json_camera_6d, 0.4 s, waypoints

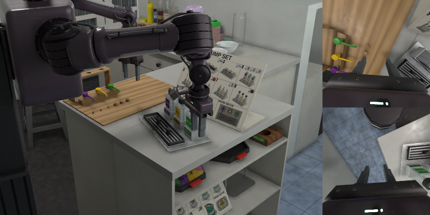R 124 76 1285, 2 90 43, -40 -39 83, 40. L -138 -144 1775, 3 89 45, 84 22 -49, 58. Base. Camera 783, -1 -90 -43
{"right": {"position": [0.124, 0.076, 1.285], "rotation": [-0.918, 0.184, -0.352, -0.397, -0.388, 0.832], "gripper": 0.040}, "left": {"position": [-0.138, -0.144, 1.775], "rotation": [0.538, -0.390, 0.747, 0.843, 0.221, -0.491], "gripper": 0.058}, "base": [0.000, 0.000, 0.000]}

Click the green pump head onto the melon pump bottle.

{"right": {"position": [0.125, 0.076, 1.284], "rotation": [-0.918, 0.186, -0.351, -0.396, -0.382, 0.835], "gripper": 0.040}, "left": {"position": [-0.210, -0.159, 1.844], "rotation": [-0.241, -0.445, 0.863, 0.971, -0.114, 0.213], "gripper": 0.058}, "base": [0.000, 0.000, 0.000]}
